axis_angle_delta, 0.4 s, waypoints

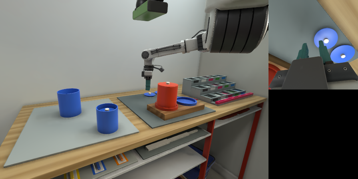R 905 -59 74, -1 1 -100, 87 -50 -1, 32. Base. Camera 65 364 316, 90 -34 -26, -35 -94 2

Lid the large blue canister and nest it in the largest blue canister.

position: 3.1 -3.2 -1.1; rotation: -0.63 -0.78 -0.04 0.4
base: 0.0 0.0 0.0
